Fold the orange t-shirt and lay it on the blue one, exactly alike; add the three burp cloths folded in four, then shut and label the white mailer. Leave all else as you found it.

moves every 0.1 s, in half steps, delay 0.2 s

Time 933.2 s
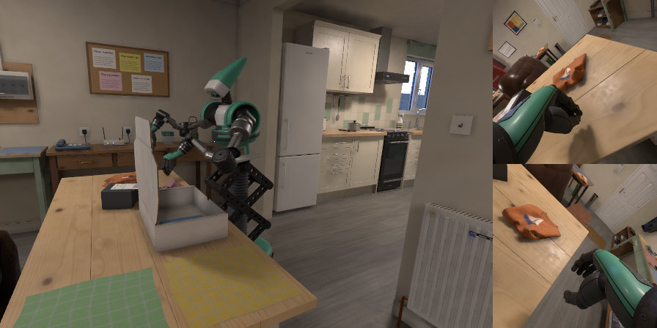C512 R352566654500600500420500439042t515518624i521575625m504575625r487575622l472577609e388545748 L393592609488599494588514545000t514456623i522448626m504450625r487449621l472447609e474563558

L475468487502502497500t499520501i501485501m499480502r501487500l499484500
L471464487502502497500t500518501i500485500m500485500l500486500
L469464486502504497500i499491499m500489500r500491500
L465466484502504497500r500493500l501496500
L462468482503502495500
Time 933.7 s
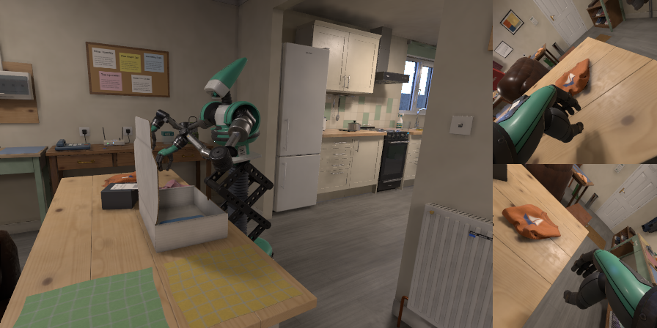C512 R352566654500600500420500439042t515518624i521575625m504575625r487575622l472577609e388545748 L387585607490599495589511544026t514474624i523433626m504433626r488436621l472431609e470561557

L460472481503502495500t501500500r500498500
L457480479500502496500
L455488478500504496500t501499501i499501500e476482502
L451494473503504495500e476482502
L448498473503504495500t500499500e475484506
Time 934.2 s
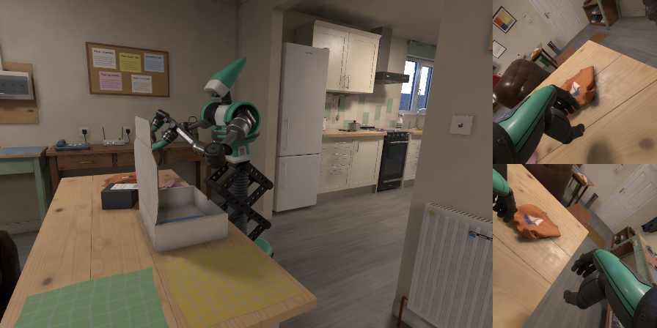C512 R352566654500600500420500439042t515518624i521575625m504575625r487575622l472577609e388545748 L376578601495600497591506542030t515476624i522430626m504431625r488431622l472429610e463557558

L445500471503504495500
L441498469503504495500
L441502466503504495500
L440500468501504494500
L440502468501502494500
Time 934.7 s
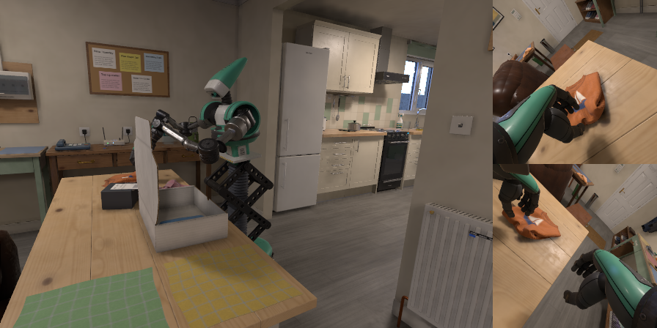C512 R352566654500600500420500439042t515518624i521575625m504575625r487575622l472577609e388545748 L361577594501600501592498538029t515475624i521431626m504431625r488431622l472429610e455552560

L440502468503502495500
L441502469502504497500
L445502471502504497500
L449504472502502497500
L450506474501502498500
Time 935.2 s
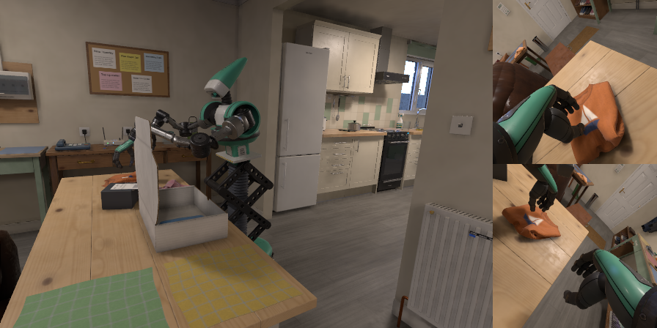C512 R352566654500600500420500439042t515518624i521575625m504575625r487575622l472577609e388545748 L345578586508600503593492535029t515475624i521431626m504431625r488431622l472429610e445547567

L450516474498502499500
L453526476
L464534483
L475536487
L488538493
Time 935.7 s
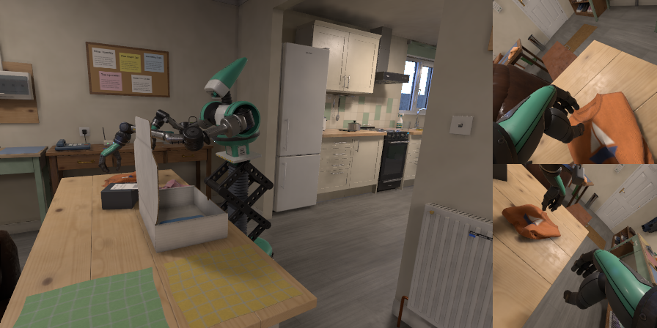C512 R352566654500600500420500439042t515518624i521575625m504575625r487575622l472577609e388545748 L332583579511599504594489533029t515475624i521431626m504431625r488431622l472429610e435540576

L495538497
L500540500
L500538500
L500524500
hold
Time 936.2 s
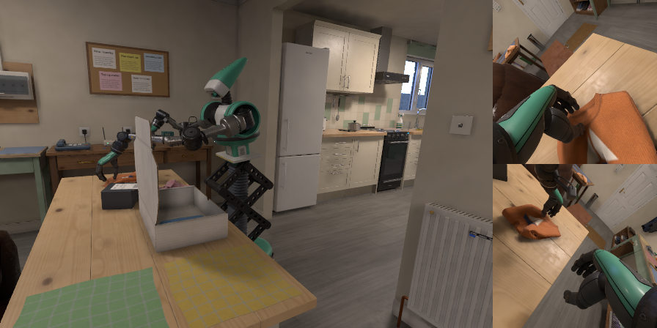C512 R352566654500600500421500439042t515518624i521575625m504575625r487575622l472577609e388545748 L329593578510599503594489533029t515475624i521431626m504431625r488431622l472429610e432541582

hold
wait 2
L500502500
L500504500
L502506501
L502508501
